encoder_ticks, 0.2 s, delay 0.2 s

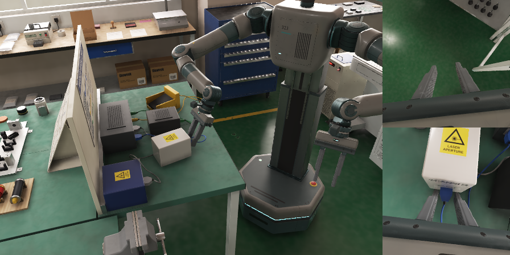R joints 65 39 -89 107 -140 84 95, 652 -235 47, 43 -18 -89, -39 -92 0, 41. L joints 81 61 -89 108 -119 71 62, 665 392 172, 42 7 -91, 17 -99 0, 49. Torso joints 809. Base. Camera 1544 544 968, -62 -53 -58, -63 77 -4
2791,2497,1039,3262,450,3000,3131,41,2965,2740,1030,3280,692,2861,2754,49,809,0,0,2048

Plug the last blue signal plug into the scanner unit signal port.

2830,2508,1065,3329,496,3069,3140,44,2965,2740,1030,3280,692,2861,2754,49,809,0,0,2048
